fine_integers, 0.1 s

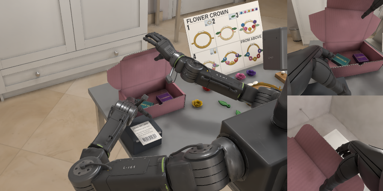R 728 -7 243, 90 15 -41, 35 30 89, 81, tips 13 -11 103, 17 88 104, 3 89 105, -11 90 102, -23 88 86. L 570 115 97, 5 -71 -71, -100 -8 0, 81, tips 13 11 103, 18 -87 105, 3 -89 106, -11 -90 102, -24 -88 86. Base. Camera -352 608 1007, 68 -37 -63, -47 -88 1
72780,-710,24269,11744,17672,9364,8060,1250,-1057,10321,1740,8789,10408,309,8913,10548,-1053,9028,10212,-2337,8796,8567,56979,11502,9722,18354,-16982,7597,8060,1291,1079,10313,1760,-8749,10478,345,-8919,10556,-1084,-8990,10229,-2382,-8760,8592,0,0,0

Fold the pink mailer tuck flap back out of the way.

72753,-698,24856,11792,17842,9303,8060,1247,-991,10343,1741,8809,10397,313,8923,10547,-1044,8972,10216,-2336,8804,8575,56959,12301,11325,18351,-16981,7603,8060,1291,1014,10349,1762,-8907,10418,351,-8873,10552,-1089,-9055,10247,-2328,-8703,8626,-3,-23,4
